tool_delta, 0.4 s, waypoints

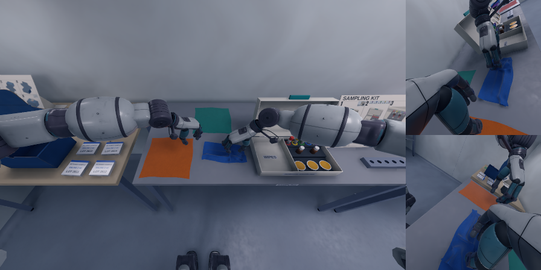R 173 616 410, 0 100 -1, -100 0 3, 38, tips 21 30 152, 30 87 154, 6 89 154. L -60 558 439, -1 100 1, -80 0 -60, 44, tips 21 -26 153, 30 -90 154, 6 -90 154. Base. Head 0 50. Camera 671, 0 77 64, 100 0 0

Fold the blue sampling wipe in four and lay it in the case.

R518521499500500500506t500496501i500503500m500501500 L519452509500501532499t500500500i500500500m500501500 B500500500 E500500
